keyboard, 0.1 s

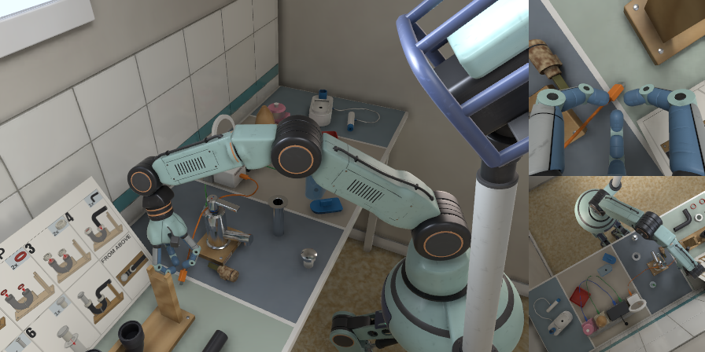R -239 813 667, 17 94 -30, -98 18 0, 22, tips 0 -19 132, 16 9 132, -17 9 133. Base. Camera 855, -2 62 78, 100 3 0

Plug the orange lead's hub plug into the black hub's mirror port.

> d1 r1 i2 q2 j2 x1
